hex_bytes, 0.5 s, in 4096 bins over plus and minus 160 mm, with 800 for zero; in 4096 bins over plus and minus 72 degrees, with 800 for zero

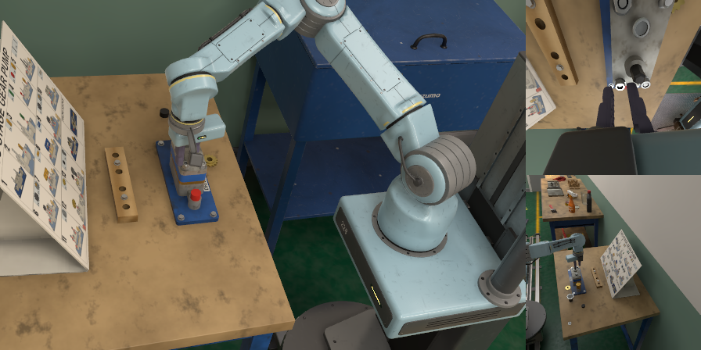R 6 958 998, 1 100 -1, 89 0 47, 18. Camera 1071, 12 69 71, 98 -17 0

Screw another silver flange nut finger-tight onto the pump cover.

7A482F7FF7F48021E6BC6
